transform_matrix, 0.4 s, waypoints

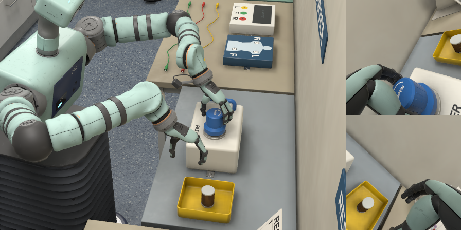R 588 -194 210, 0 0 -100, 100 5 0, 64, tips 12 1 105, 18 78 106, 3 78 105. L 596 59 160, 0 0 -100, -97 25 1, 63, tips 13 -1 104, 18 -77 105, 4 -77 105. Base. Camera 896 -1144 1091, -27 75 -60, 95 33 -2
right matrix: -0.050 0.999 -0.002 0.588 0.999 0.050 0.002 -0.194 0.002 -0.002 -1.000 0.210; gripper: 0.064; thumb: 0.012 0.001 0.105; index: 0.018 0.078 0.106; middle: 0.003 0.078 0.105
left matrix: -0.245 -0.969 -0.005 0.596 -0.970 0.245 0.002 0.059 -0.001 0.005 -1.000 0.160; gripper: 0.063; thumb: 0.013 -0.001 0.104; index: 0.018 -0.077 0.105; middle: 0.004 -0.077 0.105
base: 0.000 0.000 0.000

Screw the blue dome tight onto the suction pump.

right matrix: -0.050 0.999 -0.002 0.588 0.999 0.050 0.002 -0.194 0.002 -0.001 -1.000 0.210
left matrix: 0.590 -0.808 -0.004 0.597 -0.808 -0.590 0.002 0.057 -0.004 0.002 -1.000 0.160; index: 0.018 -0.076 0.105
